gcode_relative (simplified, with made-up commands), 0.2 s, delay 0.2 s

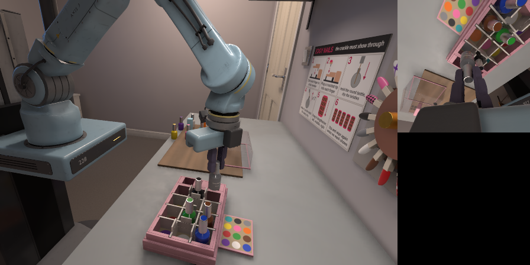R 594 -114 125, 1 0 -100, -71 -71 -1, 14. Base. Camera 604 -494 342, -14 92 -36, 98 18 6

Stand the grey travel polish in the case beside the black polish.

G91 G1 X0.3 Y0.0 Z-15.4 A0.0 B0.0 C0.0 S0.4
